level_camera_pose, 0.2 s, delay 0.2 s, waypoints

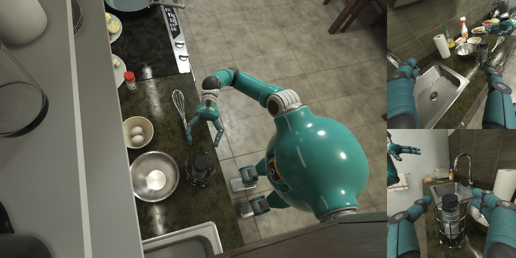R 69 783 293, -15 3 -99, -99 -1 15, 77, tips 0 -47 146, 12 46 147, -12 46 147. L 258 670 -91, -86 32 39, 49 32 82, 126, tips 0 75 145, 12 -74 147, -12 -74 147. Camera 1011, 4 92 40, 100 -4 0
R517696323485503401401499515077t500500500i500500500m500500500 L565668227414532539549532582126t500500500i500500500m500500500

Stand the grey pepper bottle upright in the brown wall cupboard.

R518698321485503401401499515067t500505500i500495500m500495500
